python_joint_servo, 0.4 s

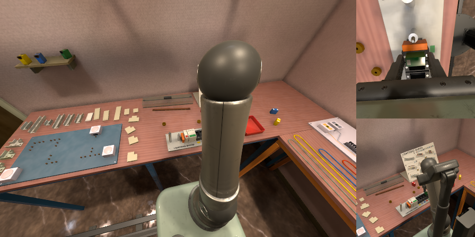R joints -18 17 -49 129 20 41 -136, 375 -164 58, 0 0 -100, -100 0 0, 46. Torso joints 473. Base. Head -12 49. Camera 9 134 632, 65 -13 -75, -20 -98 0
arm.servo_j([-0.310, 0.305, -0.858, 2.249, 0.355, 0.717, -2.366])
arm.gripper.move(0.046)
torso.move(0.473)
base.move(0.000, 0.000, 0.000)
head.move(-0.201, 0.850)

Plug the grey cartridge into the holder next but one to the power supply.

arm.servo_j([-0.368, 0.250, -0.939, 2.147, 0.268, 0.860, -2.303])
head.move(-0.200, 0.850)
